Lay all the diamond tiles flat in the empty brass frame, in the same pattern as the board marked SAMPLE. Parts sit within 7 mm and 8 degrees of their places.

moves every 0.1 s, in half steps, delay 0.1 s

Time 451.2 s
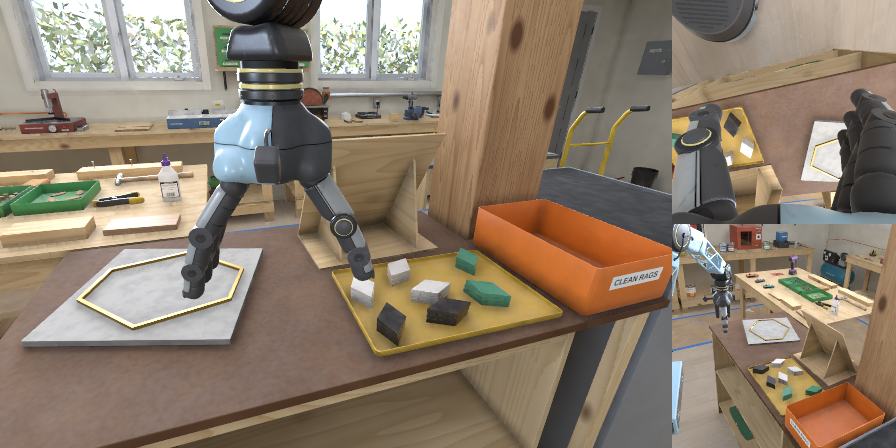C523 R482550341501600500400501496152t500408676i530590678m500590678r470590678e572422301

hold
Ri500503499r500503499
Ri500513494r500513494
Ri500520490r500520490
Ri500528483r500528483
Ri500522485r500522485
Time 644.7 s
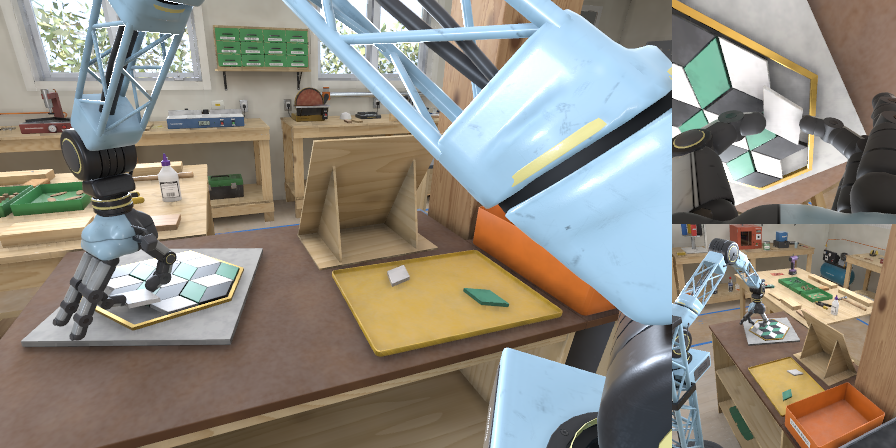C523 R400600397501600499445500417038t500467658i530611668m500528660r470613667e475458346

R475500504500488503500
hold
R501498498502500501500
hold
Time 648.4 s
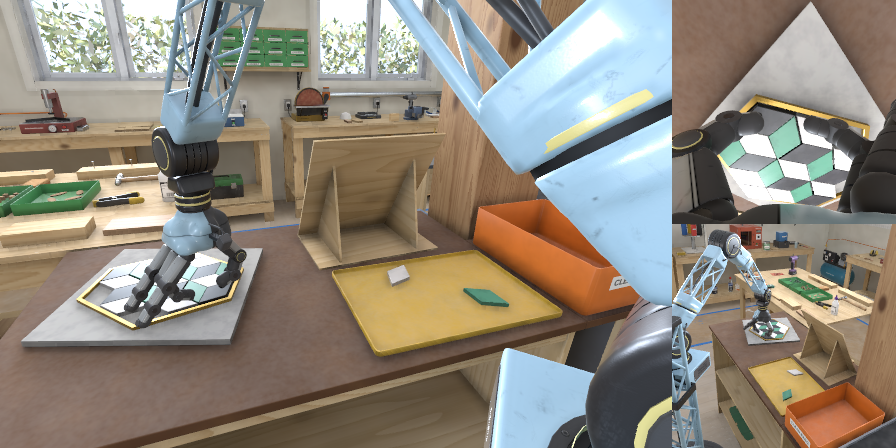C523 R437600402500600500427500431045t500465658i530625657m500533660r470625657e493445347

R616500524500524497500e542476500
R616502527500526500500
R615500529500526500500
R616498534500524497500
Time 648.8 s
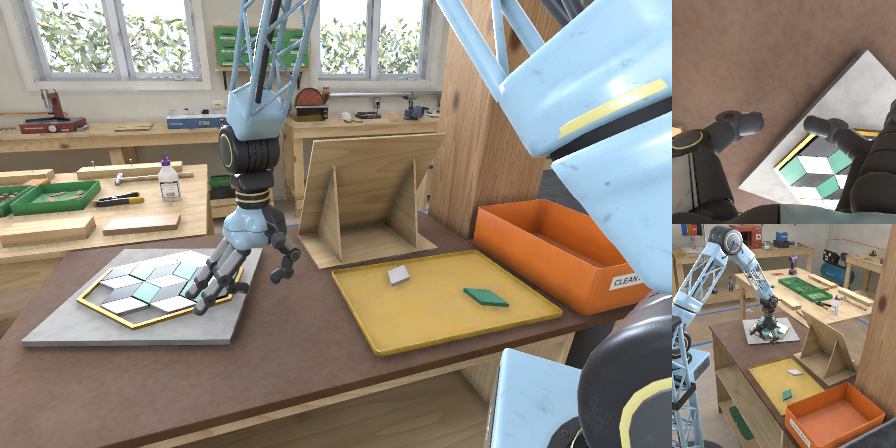C523 R463600407500600500416500446045t500465658i530625657m500533660r470623658e504440348

R613500535500524497500
R612500536500524500500
R613500538500524500500
R614500540500526500500
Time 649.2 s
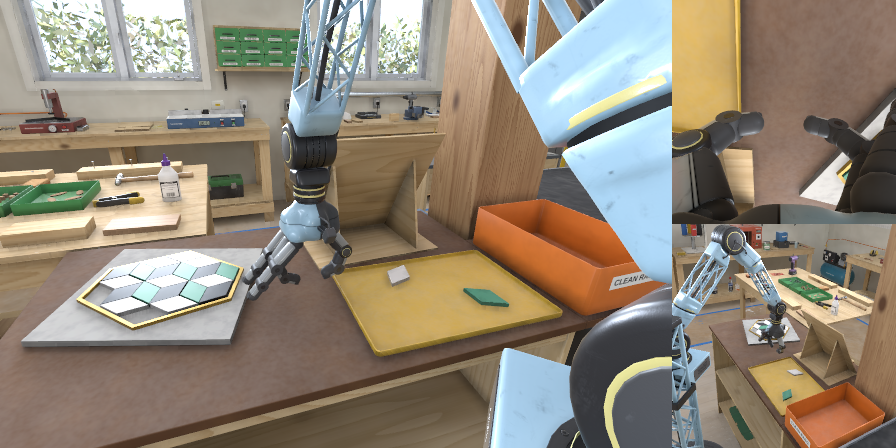C523 R488600414500600500407500463045t500465658i530625657m500533660r470623658e515437352

R610500542501526498500
R610502545500524497500
R608504546498524499500
R597506543500522500500e534510525
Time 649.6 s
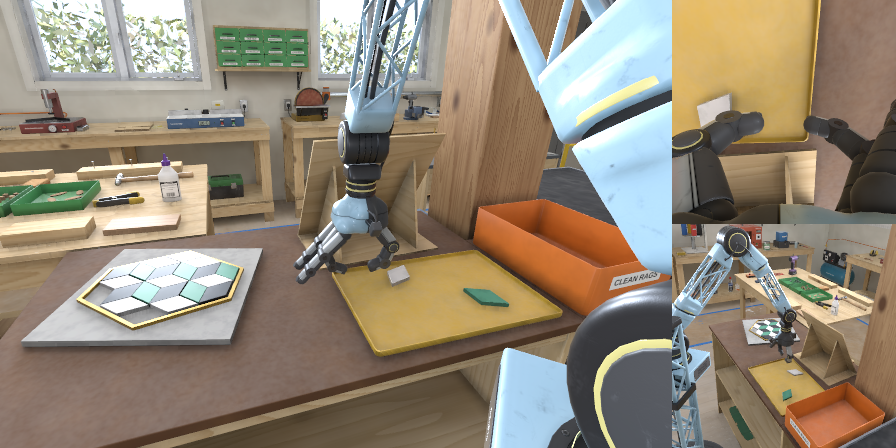C523 R512600423500600500402500481045t500465658i530625657m500533660r470623658e526437356

R585506536501518498500
R562506527501514498500
R544506522501510498500
R523502512
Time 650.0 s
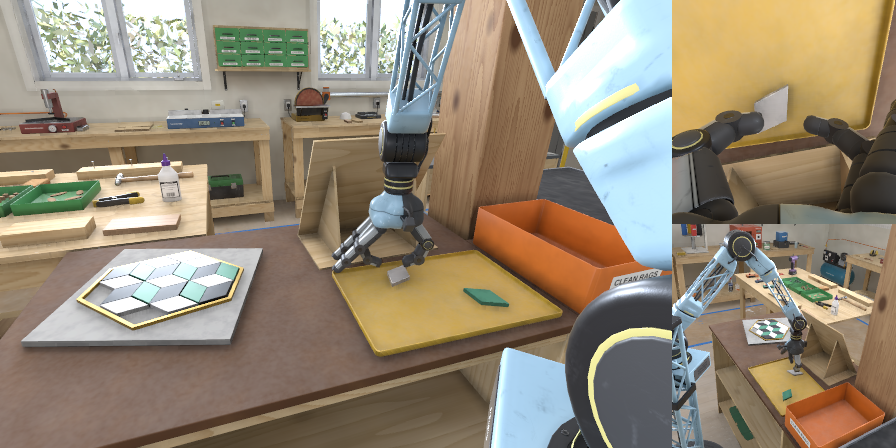C523 R531601431500600500400500495045t500465658i530625657m500533660r470623659e533440362

R506500502500502500500
hold
hold
R500510500501494498500
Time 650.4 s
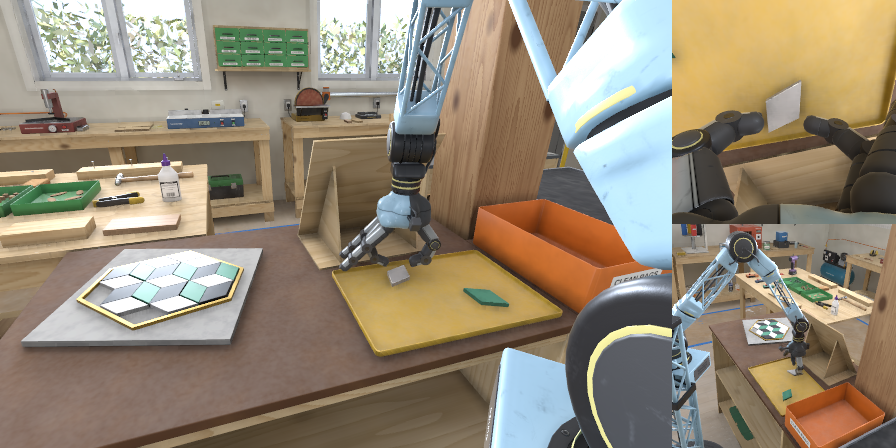C523 R534602433500600500400500498045t500465658i530625657m500533660r470623659e534440363

R500522500500490500500
R500526500500490500500
R501524498m500498500
R500516497502498501500t500503500m500495500
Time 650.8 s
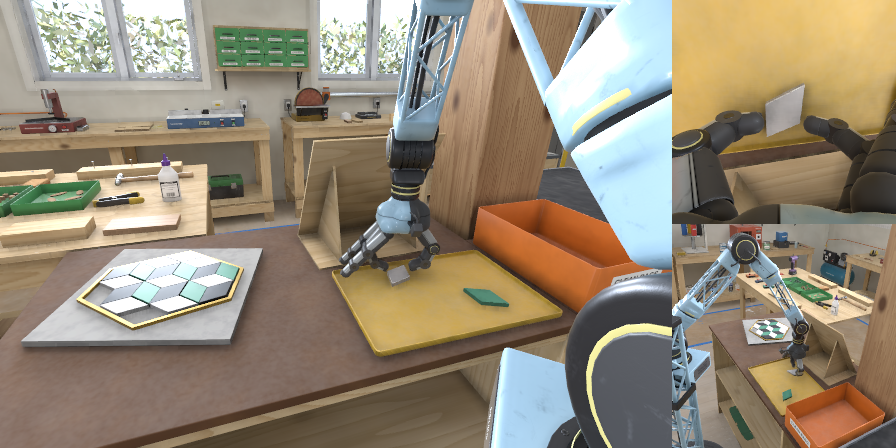C523 R534605433500600499400500493045t500465658i530625657m500533660r470623659e534442365

R498510499
Rt500503500m500495500
Rt500505500
Rt500502499i500498502m500498499r500500499
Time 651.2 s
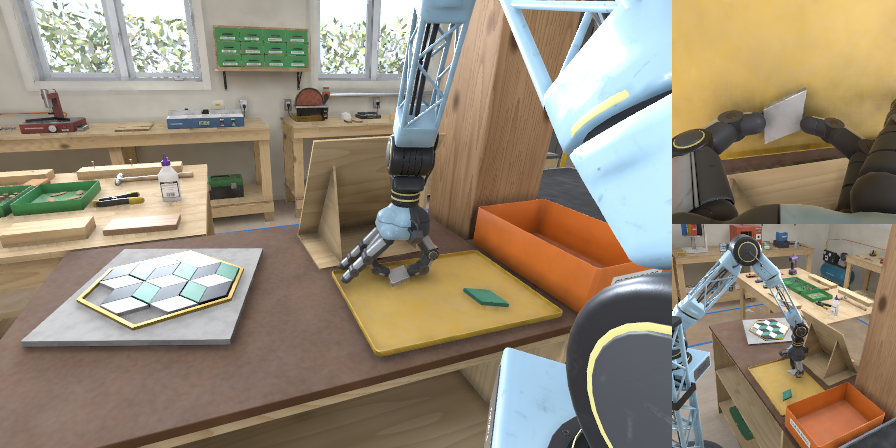C523 R534608432500600500400500491039t500467658i530625657m500529660r470623658e535444366

Rt500502499i500495504r500498502
Ri500494505m500497499r500496503
Rt500503499i500495505r500496503
Ri500493505r500496503
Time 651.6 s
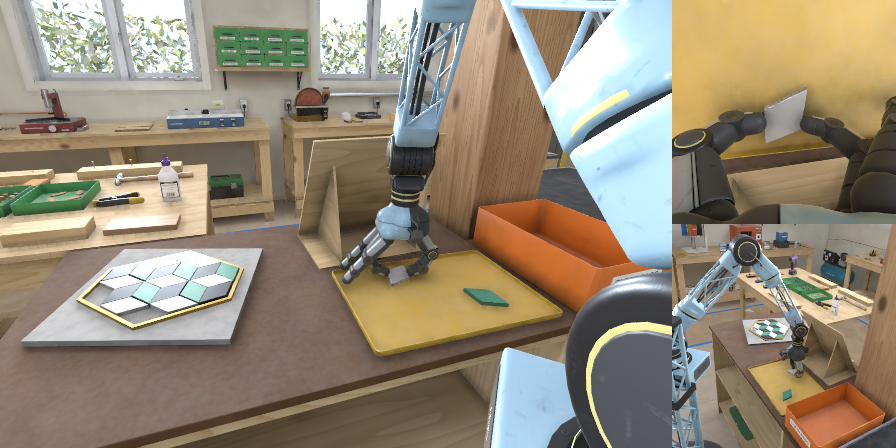C523 R533608432499600500400499491038t500467658i530620661m500529660r470621660e535443366

R503496500
R500488500500498497500i500498501r500498502
R486478495500492497500
R467470488500486497500
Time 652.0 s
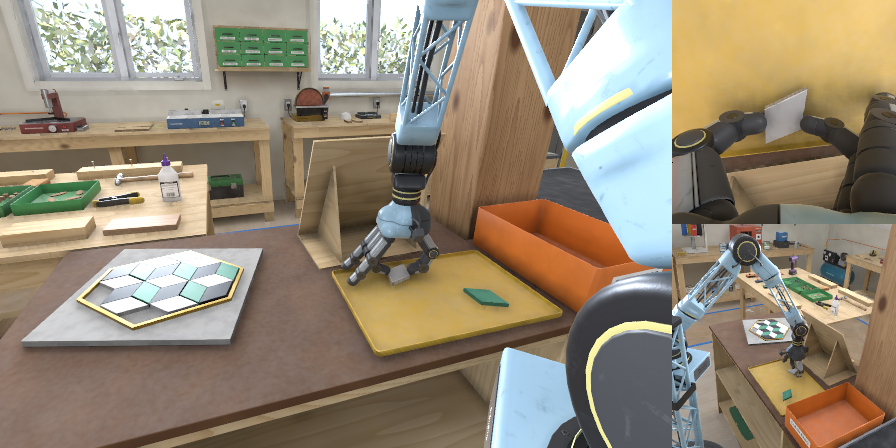C523 R534606432499600500400499491038t500468658i530610669m500529660r470616665e536443366

R445470480500476497500
R424474475498466499500
R405484468500458500500
R393494464500452500500
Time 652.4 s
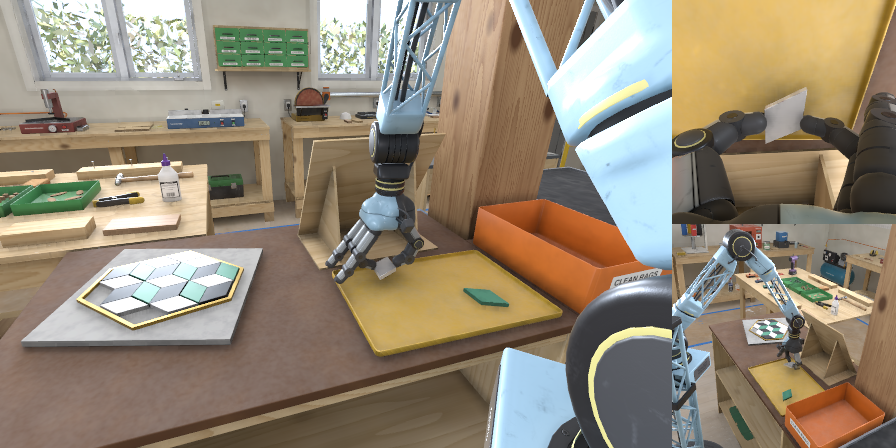C523 R522600429500600500404500473038t500468658i530610669m500529660r470617664e532439360

R385498461500448500500
R384500463500448500500
R385500461499448502500
R385500461499448502500
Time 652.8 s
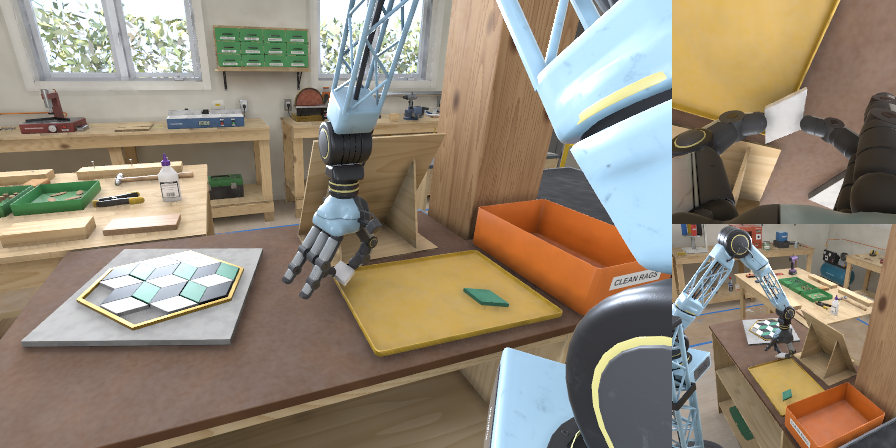C523 R498600421501600500421501439038t500468658i530610669m500529660r470617664e524438357

R387500462500448500500e455508490
R385500461500448500500e453510490
R383500460499448502500
R385500461499448502500
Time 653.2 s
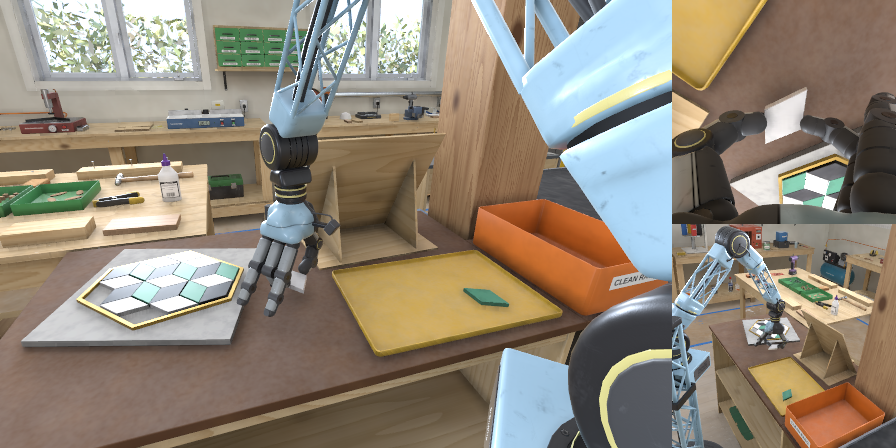C523 R473600413501600500451500413038t500468658i530610669m500529660r470617664e514440355

R388500461502448501500
R386498460502448501500
R385498461499448502500
R387500462499448502500
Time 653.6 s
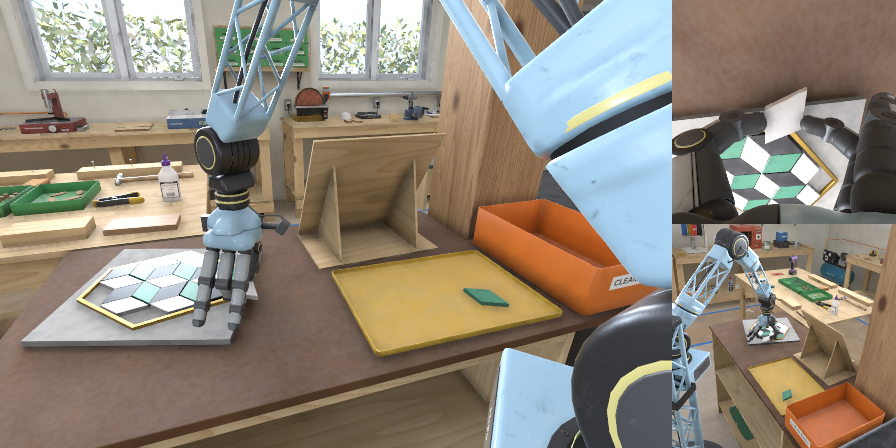C523 R448600405501600500489500401038t500468658i530610669m500529660r470617664e505444355

R387502462500448503500
R388500461500450503500
R400498465500454500500
R412500471500460500500
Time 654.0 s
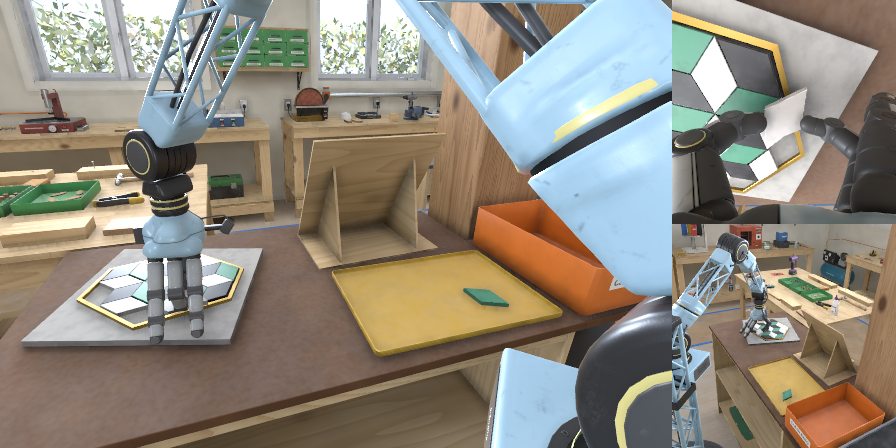C523 R423600397500600500529500404038t500468658i530610669m500529660r470617664e495450356

R434500479500470503500
R455500484500480503500
R479498492502490501500e485504494
Re490500493
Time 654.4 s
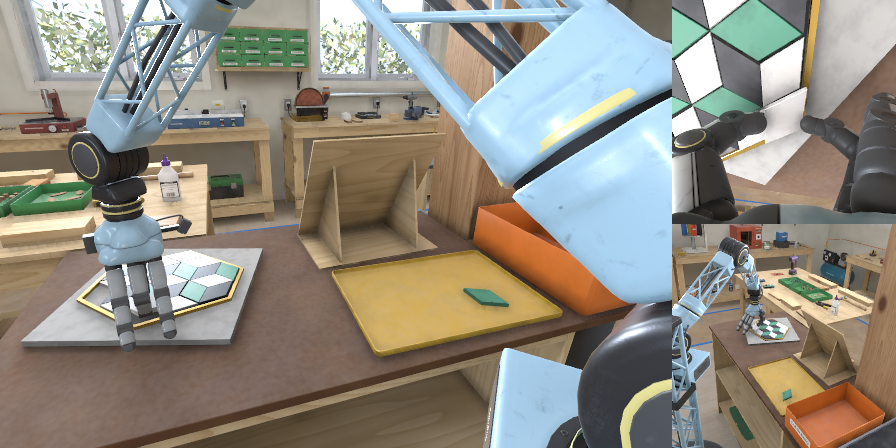C523 R408600392500600500551500414038t500468658i530610669m500529660r470617664e488456357

hold
hold
hold
hold
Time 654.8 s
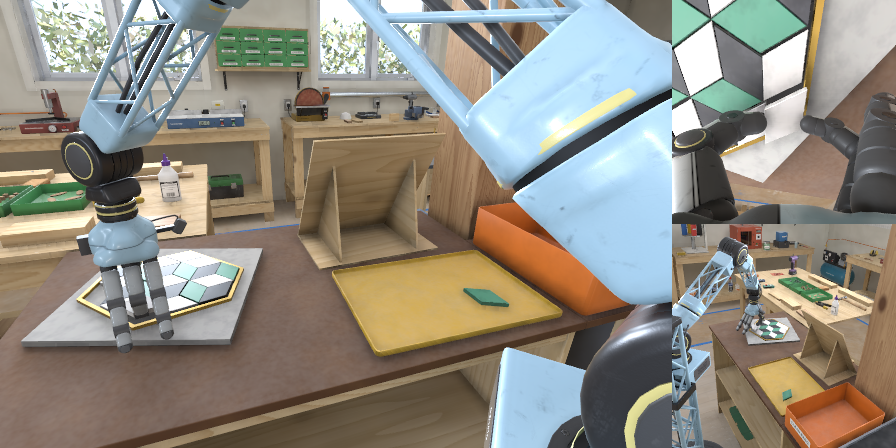C523 R407600392500600500552500415038t500468658i530610669m500529660r470617664e487456356

R499506502498500499500t500502499m500496498
R499512504497500498500
R500514503
R500512500
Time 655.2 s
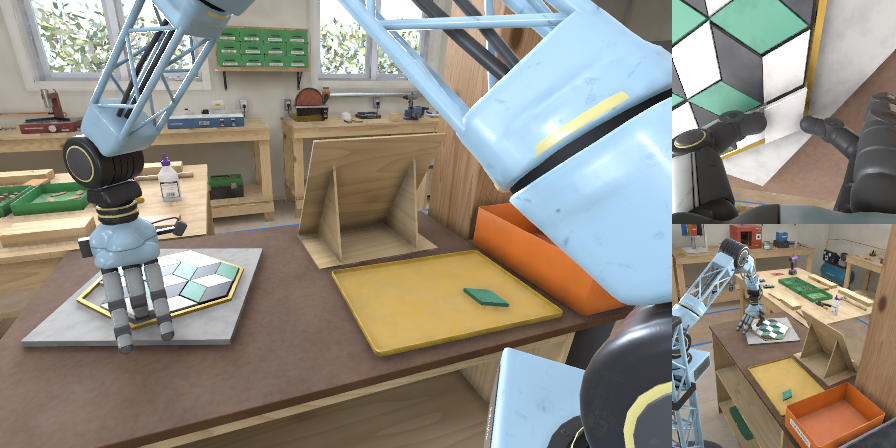C523 R407602392501600499552498415038t500468658i530610669m500529660r470617664e487458357

R501510498
R500508500
R500506500
R499502502
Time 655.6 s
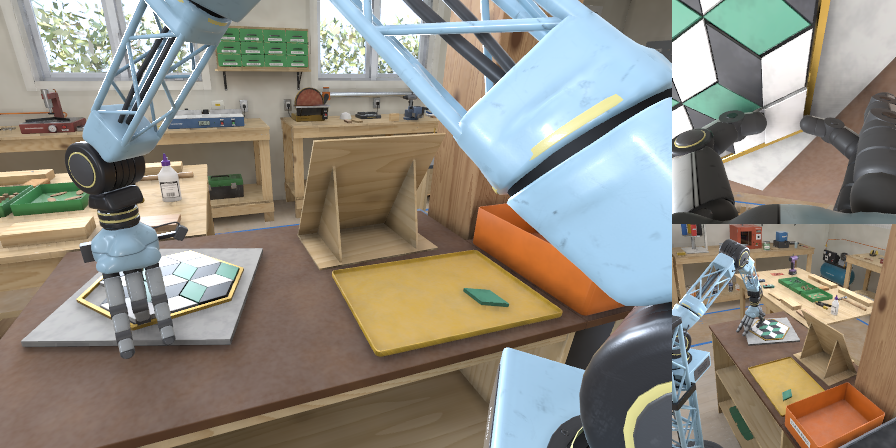C523 R407604392501600499552498415038t500468658i530610669m500529660r470617664e486459358

hold
hold
hold
R500500500t500501499i500503498m500498499
R500502500t500501500i500501500m500500501
